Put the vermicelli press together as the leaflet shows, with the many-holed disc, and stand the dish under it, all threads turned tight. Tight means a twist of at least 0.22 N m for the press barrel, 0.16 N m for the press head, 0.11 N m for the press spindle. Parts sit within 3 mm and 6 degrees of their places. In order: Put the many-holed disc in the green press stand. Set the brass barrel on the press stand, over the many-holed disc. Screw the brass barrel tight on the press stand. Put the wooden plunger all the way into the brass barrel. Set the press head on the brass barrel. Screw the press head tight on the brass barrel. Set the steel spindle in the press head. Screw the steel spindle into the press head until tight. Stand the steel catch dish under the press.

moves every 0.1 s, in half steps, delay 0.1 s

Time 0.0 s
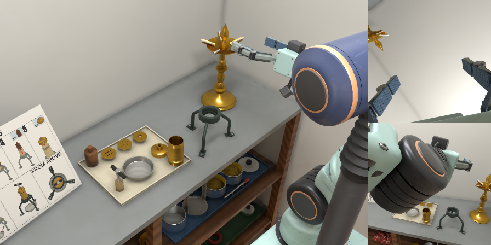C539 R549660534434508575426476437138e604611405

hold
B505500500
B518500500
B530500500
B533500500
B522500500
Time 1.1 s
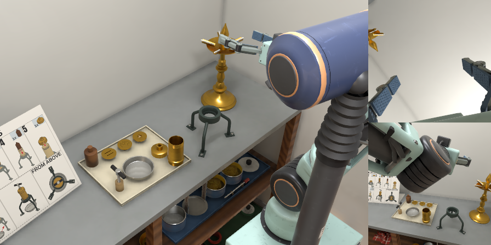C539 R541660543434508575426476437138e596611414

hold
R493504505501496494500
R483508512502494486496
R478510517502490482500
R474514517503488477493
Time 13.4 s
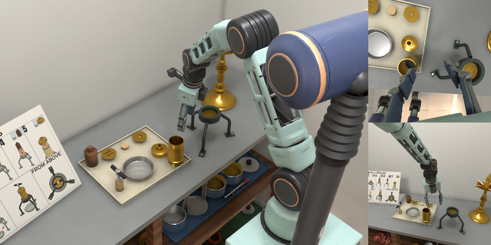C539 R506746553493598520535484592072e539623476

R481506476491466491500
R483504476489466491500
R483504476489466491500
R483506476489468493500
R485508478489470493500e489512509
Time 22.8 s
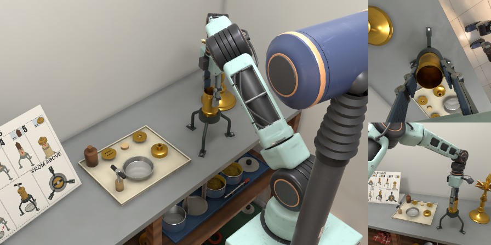C539 R528738576500600501536501407053e528640491

R500500498498610500500
R500500498498610498500e470526500
R500500500498612498500
R500500500498602500500
R500500500498562500500
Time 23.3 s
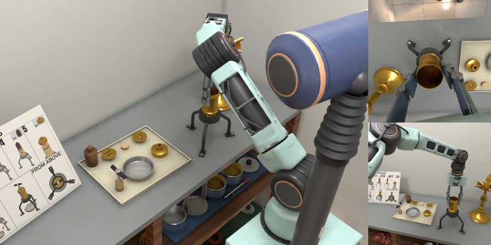C539 R528738575501600501437501422053e521646490

R500498500498522500500
hold
R500498500500500502500
hold
R500502500500492502510
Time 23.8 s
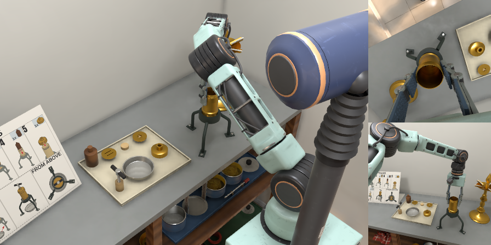C539 R528738575501600500418501442053e519647490

R500502500500454502509
R500502500500412502500
R502500500500394500500e521484503
R500500498500390500500
R500500500500388500500
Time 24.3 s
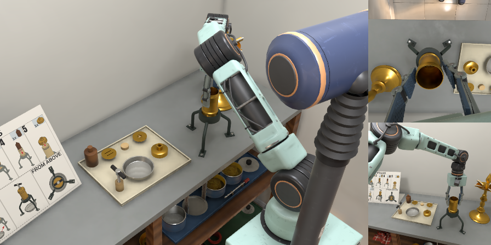C539 R529738575500600500460500408062e523644490

R500498500500388502500
R500498500500390502500
R500500500500392500500
R500500500502388500500
R500500500500390502500e521488503
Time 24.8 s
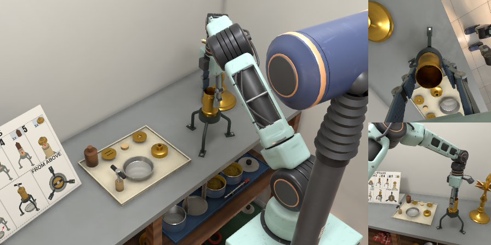C539 R528738575500600500560500420062e530640492

R502498500500390500500
R500500500500392500500
R500500500500390502500
R500500500500390502500
R500500500500388500500
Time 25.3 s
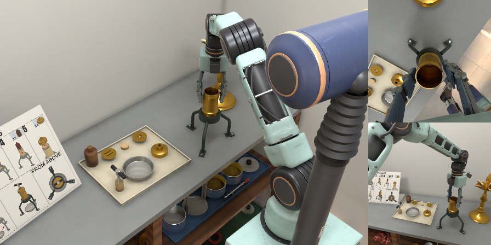C539 R528738575500600500599500511062e537636493

R500500500500390500500
R500498500500390502500
R500498500500390502500
R500500500500390500500
R500502500500390500500
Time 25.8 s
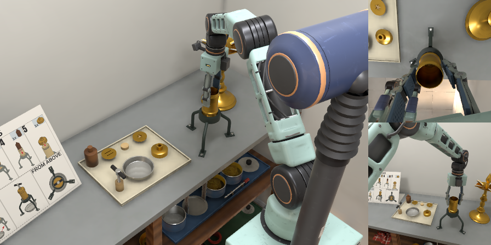C539 R528738575500600500539501592062e545635495

R500500500500390502500
R500500500500392502500e521498503
R500500500502388500500
R500500500500396500480
R502498500500440500500
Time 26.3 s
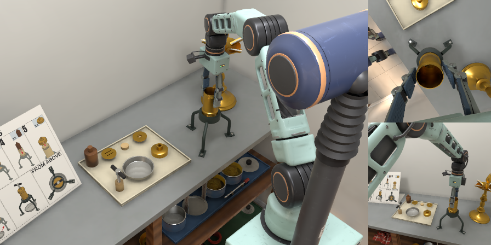C539 R528738575500600500440500580062e551634497

R502500500500492500500
R500500498500548500500
R499500496500590500500
R500502498500608500500
R500502498498612500500
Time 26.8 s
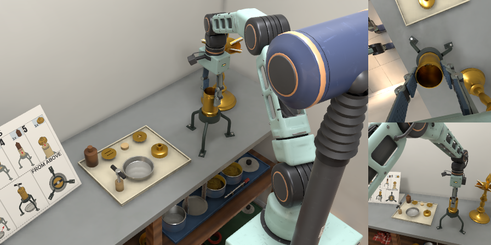C539 R528738576500600500447500585053e551634497

R500502498498612500500
R498502498498610498500
R498502498498610498500
R498502498498608500500e467508492
R500502500498608500500
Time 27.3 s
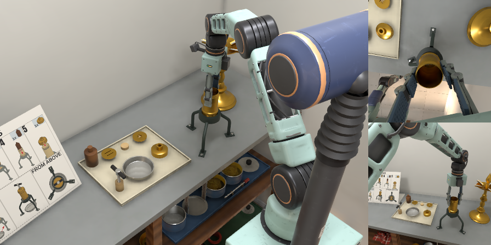C539 R529738575500600500547500588053e544635495

R500502500498610500500
R500502500498608500500
R500502500500610500500
R500502500500610500500
R500502500498610500500
